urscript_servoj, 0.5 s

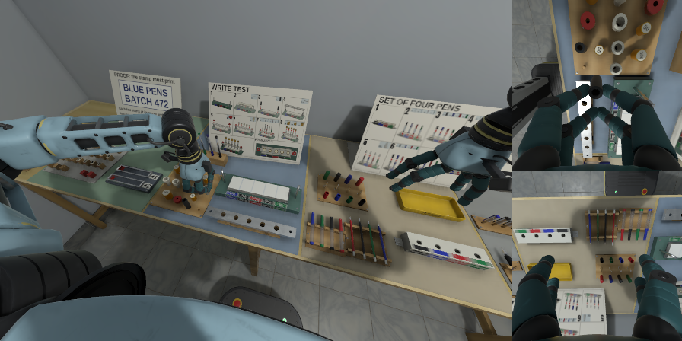R joints 136 62 -124 108 111 -91 -50, 435 -291 255, 0 0 -100, 0 100 0, 112, tips 19 -66 131, 19 66 131, -19 66 131, -19 -66 131. L joints 112 71 -117 127 -89 81 54, 381 261 123, 0 0 -100, 100 0 0, 12, tips 19 13 131, 19 -16 131, -19 -4 131, -19 7 131. Torso joints 655. Base. Head 15 50. Camera 127 20 569, 62 17 -77, 26 -97 0
servoj([2.3803, 1.0840, -2.1710, 1.8913, 1.9441, -1.5958, -0.8694]) # right
rq_move(0) # right
set_thumb([0.019, -0.066, 0.131]) # right
set_index([0.019, 0.066, 0.131]) # right
set_middle([-0.019, 0.066, 0.131]) # right
set_ring([-0.019, -0.066, 0.131]) # right
servoj([1.9463, 1.2445, -2.0345, 2.2180, -1.5463, 1.4127, 0.9427]) # left
rq_move(227) # left
set_thumb([0.019, 0.013, 0.131]) # left
set_index([0.019, -0.016, 0.131]) # left
set_middle([-0.019, -0.004, 0.131]) # left
set_ring([-0.019, 0.007, 0.131]) # left
set_torso([0.655])
set_base([0.000, 0.000, 0.0000])
set_head([0.2631, 0.8711])

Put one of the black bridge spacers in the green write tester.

servoj([2.3820, 1.0861, -2.1707, 1.8939, 1.9445, -1.5969, -0.8684]) # right
servoj([1.9151, 0.9022, -1.9165, 1.8149, -1.3884, 1.4479, 0.8632]) # left
rq_move(255) # left
set_thumb([0.019, 0.003, 0.127]) # left
set_index([0.019, 0.001, 0.124]) # left
set_middle([-0.019, 0.011, 0.123]) # left
set_ring([-0.019, -0.008, 0.123]) # left
set_base([0.000, 0.000, 0.0001])
set_head([0.2627, 0.8698])
